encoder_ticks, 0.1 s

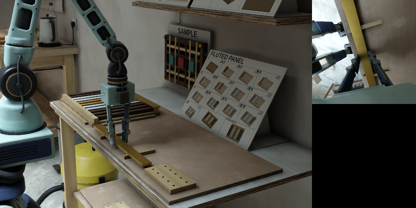R joints 7 8 -9 140 3 32 -108, 319 -79 907, 0 1 -100, 100 -1 0, 31. Torso joints 339. Base. Camera -220 -1288 1418, 47 83 -29, 87 -49 0
2128,2144,1945,3637,2083,2414,816,31,339,0,0,2048

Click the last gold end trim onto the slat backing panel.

2127,2129,1944,3634,2078,2431,822,18,339,0,0,2048
